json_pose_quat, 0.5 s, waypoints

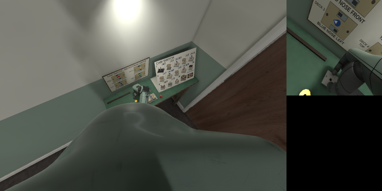R 597 -54 27, 1 0 -100, 94 33 1, 14, tips 20 33 148, 21 77 149, 8 54 76, -13 51 68. Camera 91 -14 965, 44 -10 -89, -22 -98 0
{"arm": {"position": [0.597, -0.054, 0.027], "rotation": [0.002, 0.580, 0.815, 0.003], "gripper": 0.014, "thumb": [0.020, 0.033, 0.148], "index": [0.021, 0.077, 0.149], "middle": [0.008, 0.054, 0.076], "ring": [-0.013, 0.051, 0.068]}}

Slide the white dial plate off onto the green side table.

{"arm": {"position": [0.598, -0.054, 0.021], "rotation": [0.003, 0.581, 0.814, 0.006], "gripper": 0.012, "thumb": [0.020, 0.032, 0.148], "index": [0.021, 0.079, 0.149], "middle": [0.008, 0.054, 0.077], "ring": [-0.013, 0.051, 0.070]}}
